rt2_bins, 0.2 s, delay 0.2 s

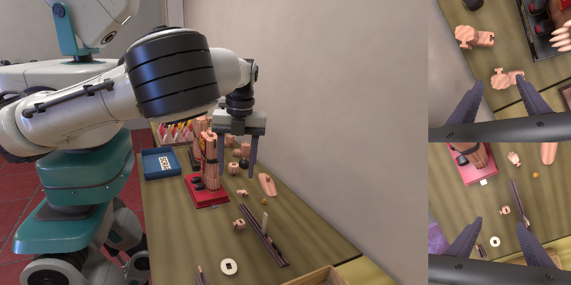R 448 -109 198, 0 0 -100, 96 -27 0, 69. L 542 460 100, -1 -20 -98, -100 6 0, 65. Base. Camera 325 -625 518, 11 91 -41, 99 -11 1

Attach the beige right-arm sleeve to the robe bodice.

0 128 128 128 128 128 128 117 128 129 118 128 128 128 126 128 128 128
